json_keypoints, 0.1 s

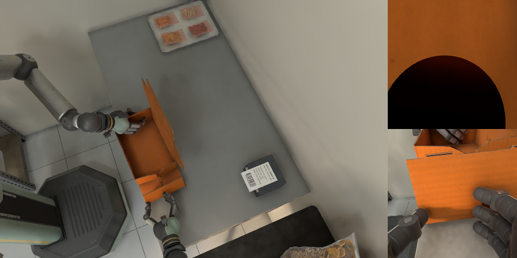R 487 -227 801, 2 94 -33, 100 -2 1, 51, tips 0 -37 145, 23 32 146, 0 32 147, -23 32 146. L 529 111 793, 69 6 -72, -6 100 2, 3, tips 0 21 144, 23 -1 144, 0 0 145, -23 1 144. Base. Camera 546 -430 1929, 14 35 -93, 92 -39 0
{"right": {"points": [484.1, -340.4, 840.8, 451.1, -226.5, 800.7, 522.6, -228.0, 801.2], "thumb": [0.0, -37.4, 145.0], "index": [23.0, 32.2, 146.3], "middle": [0.0, 31.8, 146.7], "ring": [-23.0, 31.6, 146.5]}, "left": {"points": [445.8, 104.0, 879.0, 528.3, 123.0, 793.2, 529.8, 99.9, 792.6], "thumb": [0.0, 20.7, 144.0], "index": [23.0, -0.8, 143.9], "middle": [0.0, -0.2, 144.6], "ring": [-23.0, 0.6, 143.5]}, "base": [0.0, 0.0, 0.000]}

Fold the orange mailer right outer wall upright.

{"right": {"points": [487.8, -355.6, 844.8, 469.3, -241.8, 804.7, 513.6, -243.0, 805.3], "thumb": [0.0, -16.4, 140.0], "index": [23.0, 21.2, 144.3], "middle": [0.0, 20.8, 144.7], "ring": [-23.0, 20.6, 144.5]}, "left": {"points": [442.8, 107.6, 866.7, 525.6, 120.6, 780.2, 526.1, 100.6, 780.0], "thumb": [0.0, -10.4, 128.5], "index": [23.0, 11.2, 138.0], "middle": [0.0, 12.8, 137.6], "ring": [-23.0, 12.0, 137.4]}, "base": [-0.1, 0.0, 0.000]}
